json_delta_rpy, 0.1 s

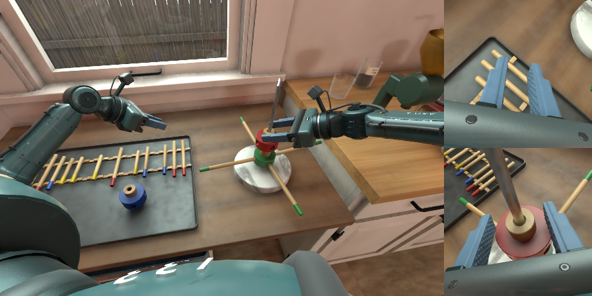R 568 59 178, 9 88 -47, 99 -11 0, 56. L 501 384 164, 63 -40 -67, -49 -87 5, 24. Base. Head 21 45. Camera 106 28 554, 66 25 -71, 36 -93 0

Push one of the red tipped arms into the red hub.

{"left": {"position": {"x": -10.0, "y": 25.8, "z": -5.4}, "rotation": {"roll": 0.3, "pitch": 0.5, "yaw": 4.3}}}
